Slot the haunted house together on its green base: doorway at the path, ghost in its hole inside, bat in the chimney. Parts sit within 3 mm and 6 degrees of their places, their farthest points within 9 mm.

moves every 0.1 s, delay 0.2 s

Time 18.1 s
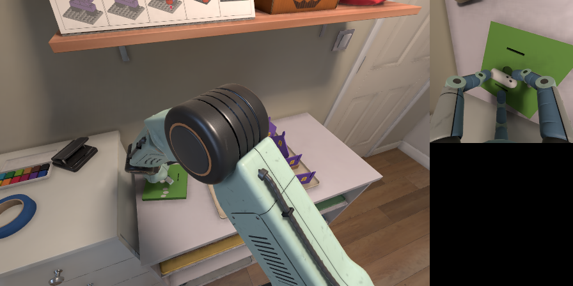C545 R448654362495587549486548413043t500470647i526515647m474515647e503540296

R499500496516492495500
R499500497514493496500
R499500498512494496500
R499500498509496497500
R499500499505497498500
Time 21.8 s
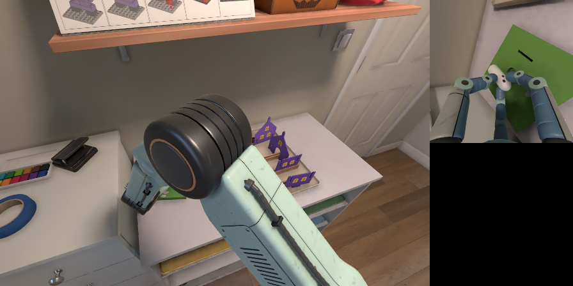C545 R447655360491567574506574433019t500484645i517508646m484508646e497542292

R500498501496504503500i493499497
R501496501493507506500
R501495501491510508500
R501495501490512509500m507499498
R501495502489512509500
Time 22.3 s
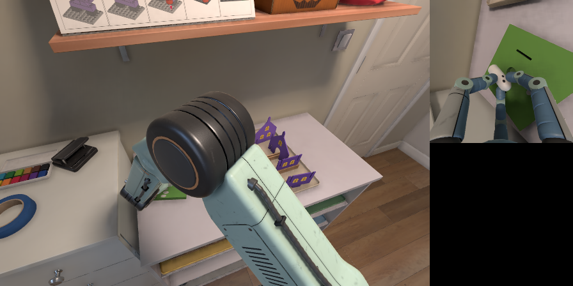C545 R448654360492571570499570429019t500484645i517508646m483508646e499541292

R502496502488512509500
R502496502488512509500i495498498m506498497
R501496502489512509500
R502496502489513509500
R502496501489513509500i494499498m506499498
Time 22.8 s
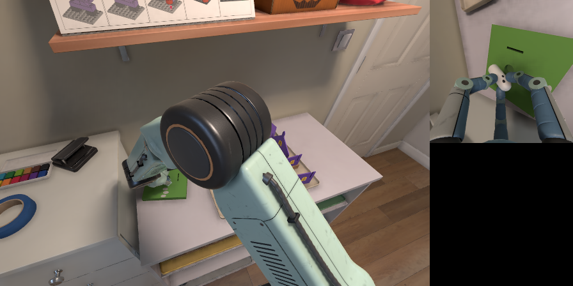C545 R448652361494583555472552419019t500484645i517508646m483508647e503538293

R502497501489513509500
R501498502490512510500
R502498502490513510500
R502498501490513509500
R502498501490513509500
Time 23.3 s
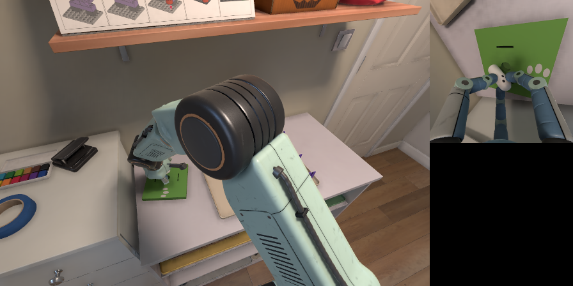C545 R449650361490591540446529421019t500484645i517507646m483508646e507537296

R502499501490513510500
R503499502490513510500
R503499502491513510500
R502499501491514510500
R502500500491514510500
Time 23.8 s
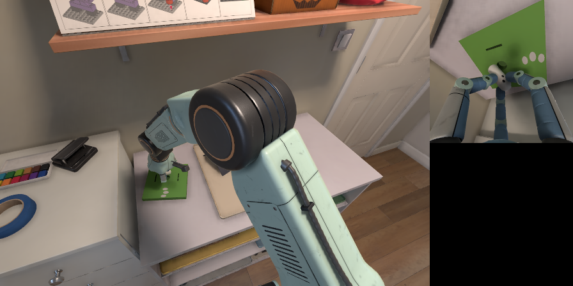C545 R450649362482595525425503434019t500484645i517507646m483508646e511537299

R503500501492513511500
R503500501492513511500
R502500502492514511500i494500498
R502501501493514511500
R503501501493514511500
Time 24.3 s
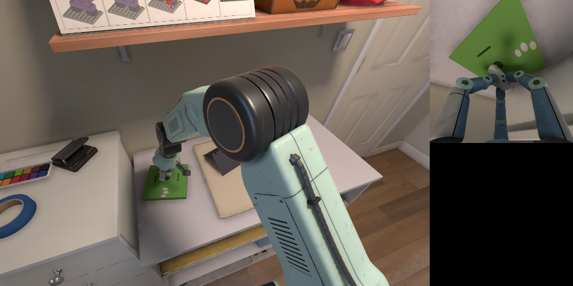C545 R451649362469594516413479456019t500484645i517507646m483508646e515536301

R502501501493513511500i494499498
R502502501494513511500
R502502501494514512500
R503502501494514512500
R503502500494514512500
